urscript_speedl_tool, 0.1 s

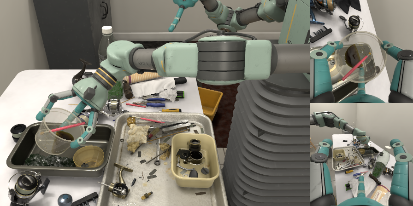R 62 316 992, -43 7 -90, -81 41 42, 142, tips 0 -82 147, 71 41 147, -71 41 147. L -237 482 560, -65 56 -51, -56 -81 -18, 100, tips 0 60 147, 50 -28 147, -50 -29 147. Camera 625, 0 59 81, 100 0 0

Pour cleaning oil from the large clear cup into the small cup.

speedl(in_tool([0.000, 0.000, 0.000, 0.00, 0.00, 0.00]), a=5) # right
rq_move(0) # right
set_thumb([0.000, 0.000, 0.000]) # right
set_index([0.000, 0.000, 0.000]) # right
set_middle([0.000, 0.000, 0.000]) # right
speedl(in_tool([0.027, 0.004, 0.017, -0.16, 0.34, -0.40]), a=5) # left
rq_move(102) # left
set_thumb([0.000, 0.000, 0.000]) # left
set_index([0.000, 0.000, 0.000]) # left
set_middle([0.000, 0.000, 0.000]) # left
